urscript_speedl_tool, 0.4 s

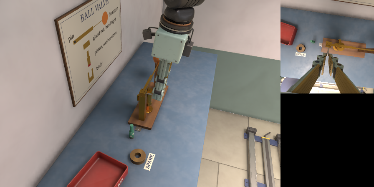R 73 489 616, -12 99 4, 32 0 95, 11. Camera 645, 1 63 78, 100 -2 0

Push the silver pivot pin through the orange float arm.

speedl(in_tool([0.046, 0.000, 0.006, 0.00, 0.00, 0.00]), a=5)
rq_move(255)
